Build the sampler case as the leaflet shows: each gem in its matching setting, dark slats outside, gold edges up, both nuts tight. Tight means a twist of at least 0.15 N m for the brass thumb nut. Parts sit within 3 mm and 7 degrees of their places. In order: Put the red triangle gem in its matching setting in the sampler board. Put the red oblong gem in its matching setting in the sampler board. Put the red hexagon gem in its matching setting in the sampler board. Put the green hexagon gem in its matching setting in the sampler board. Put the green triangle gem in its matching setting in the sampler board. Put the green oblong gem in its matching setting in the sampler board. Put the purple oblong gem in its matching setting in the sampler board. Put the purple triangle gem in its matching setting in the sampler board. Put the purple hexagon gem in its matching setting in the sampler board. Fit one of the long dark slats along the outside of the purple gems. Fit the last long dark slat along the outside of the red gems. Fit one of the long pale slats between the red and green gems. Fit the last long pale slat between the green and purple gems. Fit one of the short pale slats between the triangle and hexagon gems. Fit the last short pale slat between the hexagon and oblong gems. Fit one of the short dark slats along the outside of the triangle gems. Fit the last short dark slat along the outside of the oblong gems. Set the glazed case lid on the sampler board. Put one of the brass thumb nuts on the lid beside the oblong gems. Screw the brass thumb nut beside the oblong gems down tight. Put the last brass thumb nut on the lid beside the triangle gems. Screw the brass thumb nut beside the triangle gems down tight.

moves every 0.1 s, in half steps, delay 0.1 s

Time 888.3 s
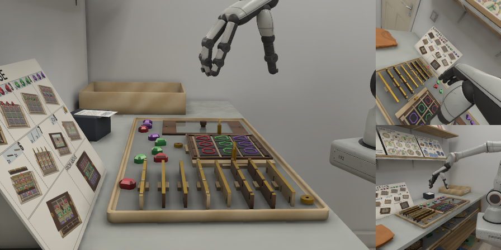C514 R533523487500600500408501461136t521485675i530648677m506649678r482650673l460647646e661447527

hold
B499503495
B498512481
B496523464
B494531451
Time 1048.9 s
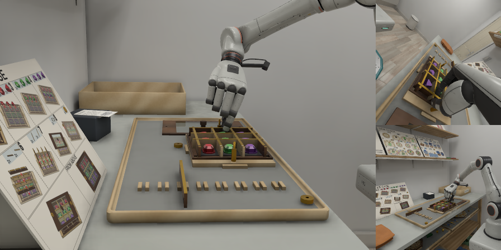C514 R528569531479597490500490401002t522549676i523581677m509564594r486559583l469557575e620471523

R501486499i499507502r500500503l501499506
R500468497i499507502m500500503r500500503
R500444494500502500500m500500503r500500503l500501504
R499426487500506500500t500501500i500498500r500500503
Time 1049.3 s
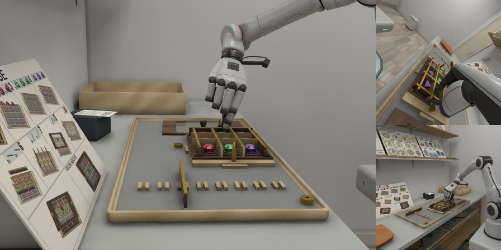C514 R528566531479597490500490401007t522548676i522588678m509563601r486558590l470555583e621471523

R491434463500518500500i500496500m499499502r500500503
R483456435500530500500
R476476402500544500500i500498500m500499502r500499502
R470492383501554501500
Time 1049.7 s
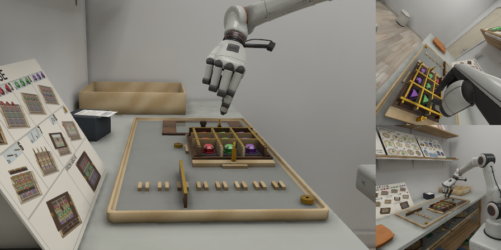C514 R525553523479597493487490401004t522548676i522586679m509562604r486558593l470556585e628467517

R469498376500556503500m500500501
R472496384500554506500
R474496398500548506500
R480496415500540506500
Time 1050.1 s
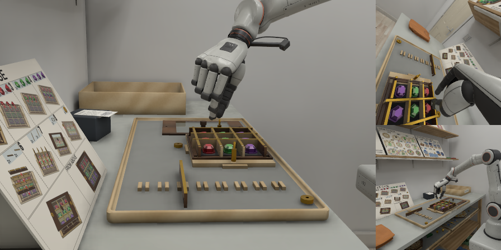C514 R518552498480598503448492415003t522548676i522585679m509562605r486557594l470556585e641462506

R481498425499536504500
R482498428499532504500
R483498438499528504500
R486498446499524504500
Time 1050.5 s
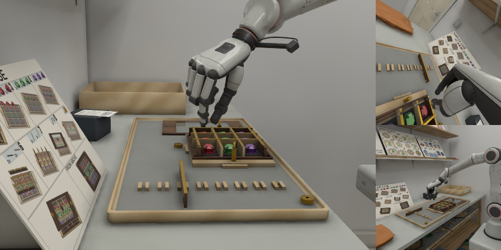C514 R513552481481598510426492433003t522549676i522585679m509562605r486557594l470556585e645461502

R487498451499522504500
R487498448500522503500
R487498448500524503500
R486502449500524503500
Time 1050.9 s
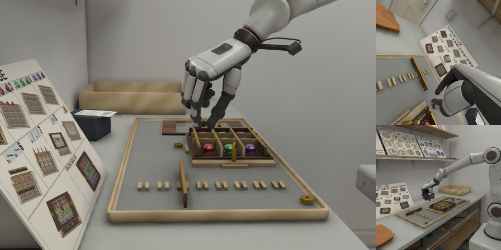C514 R510552470483598513415492447003t522549676i522585679m509562605r486557594l470556585e644461500

R486506449501522501500
R487508451501522501500
R487506451499524501500
R484508448499524501500
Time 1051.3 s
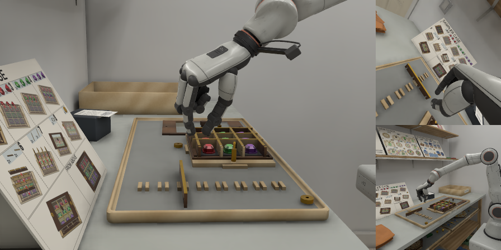C514 R507553459485598516407492464003t522549676i522585679m509562605r486557594l470556585e639462496

R480522438501528501500
R477540424501536501500
R479544425501534501500
R484536445501526501500
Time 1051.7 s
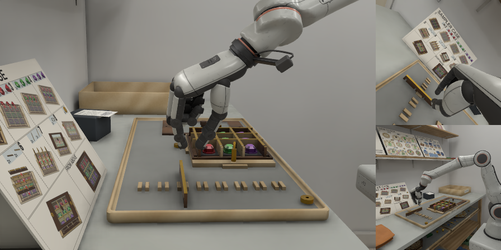C514 R502559445489598519401492486003t522549676i522585679m509562605r486557594l470556585e629466488

R490524465500518500500
R497510486
hold
R503498503
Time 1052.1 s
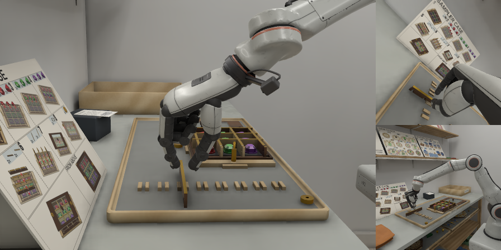C514 R500564436492597521400492500003t522549676i522585679m509562605r486557594l470556585e622471480

hold
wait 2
R501498504
hold
R501496504
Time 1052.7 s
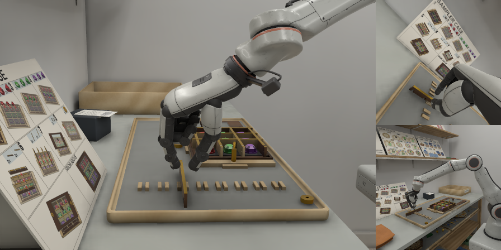C514 R500565436492597521400492500003t522549676i522585679m509562605r486557594l470556585e622471480

hold
hold
R501512501500500503500
R500526503
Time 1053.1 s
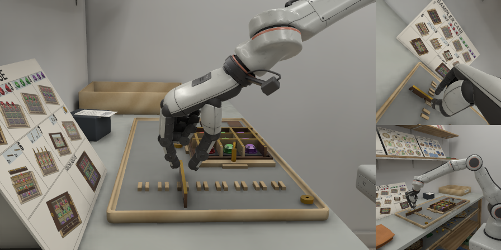C514 R499565436491597521400491500003t522549676i522585679m509562605r486557594l470556585e622471480

R501530504
R501524504
R501516501
R501510501
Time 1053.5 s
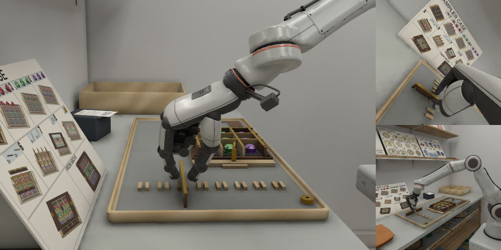C514 R499571437491597521400491500003t522549676i522585679m509562605r486557594l470556585e620472480

hold
hold
hold
Rt500504500i501494500
hold
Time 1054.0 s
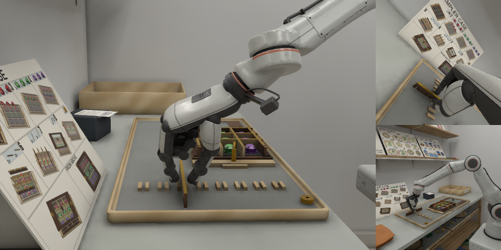C514 R499572437491597521400491500003t522549676i522585679m509562605r486557594l470556585e620472479

Rt500504500i501493499
Rt499504500i500493500
Rt499504500i500495500
Rt500502499i501497498r500500499
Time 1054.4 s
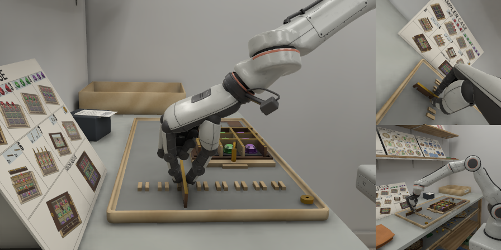C514 R499572437491597521400491500000t521553677i523578680m509562605r486557594l470556585e620472479

Rt501507497i502492496m500500497r500501497l501500497
Rt501513495i502487494m500499495r500500496
Rt501514495r500500496l501501496
R503494503i502486495m500500495r500500496l501501496
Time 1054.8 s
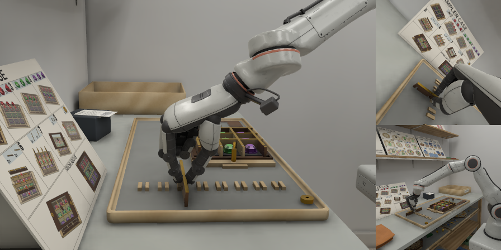C514 R499572437491597521400491500000t521554676i523576678m509561602r486557591l470556582e620472479

R503484503t502513496m500500495r500500496
R501472501r500501496l500501497
R504454507500504500500m500500496r500501496l500501497
R510432516500514500500m500500496r500501496l500501497
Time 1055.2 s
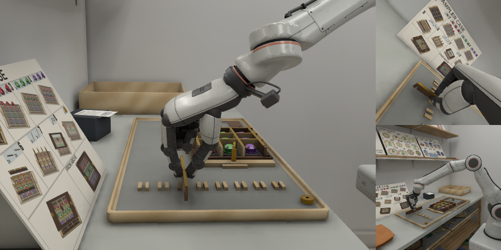C514 R499568437491597521400490500000t521554676i523576678m509561596r486557586l470557577e621471480

R518426532500532500500m500500496r499501496l500501497
R528442554499550499500m500501496r499501497l500501497
R535468569500564497500
R538486581501574499500m500501497r500502498l500501498
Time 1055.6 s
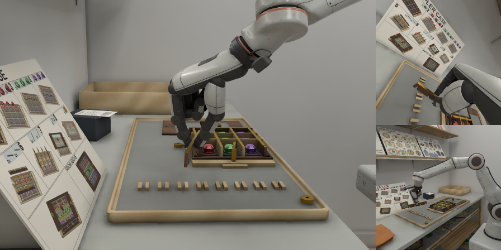C514 R504555446497598521405490528000t521554676i523576678m509562591r486558581l469559574e625469482

R541496583503578497500
R541500586503580497500
R543500588503580497500
R543500588504578496500m500501499r499501499
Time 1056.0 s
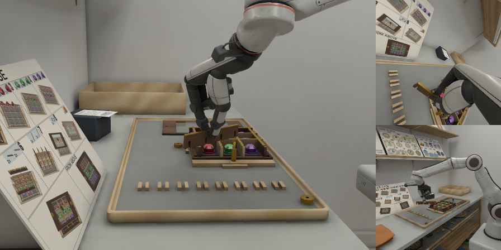C514 R514554463508598518437491577000t521554676i523576678m509563589r486560580l469560572e622471481

R543502585503576494500
R540504579503572494500
R533510566503560494500
R521522547503540497500
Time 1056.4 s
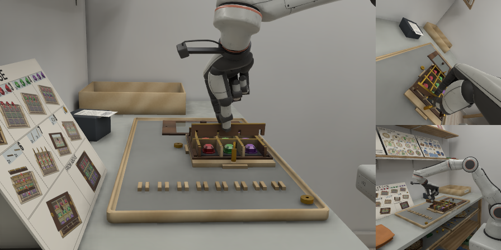C514 R523554480518598511486492599000t521554676i523576678m509564589r485561579l469560572e615474483

R513530524503522497500
R509528511
R503518506
hold
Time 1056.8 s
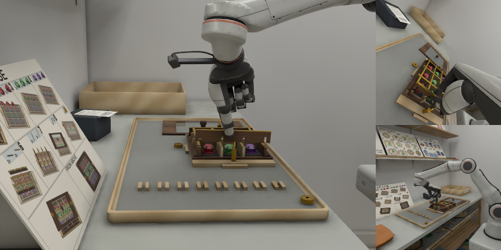C514 R525560484520598509500491600000t521554676i523576678m509564589r485561579l469560572e611476484

hold
hold
R500498500499500496500
R499500499497500494500
